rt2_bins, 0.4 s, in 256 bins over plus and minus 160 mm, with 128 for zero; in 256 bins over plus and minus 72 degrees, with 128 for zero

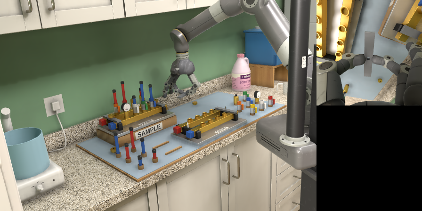R 582 293 1040, 1 0 -100, 74 67 1, 12, tips 0 -20 158, 30 95 176, 0 15 160, -30 96 175. Camera -887 789 1502, 92 -23 -31, -27 -96 -9

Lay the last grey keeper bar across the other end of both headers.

0 58 134 132 128 128 174 254 128 128 128 128 128 128 128 128 128 128 128 128
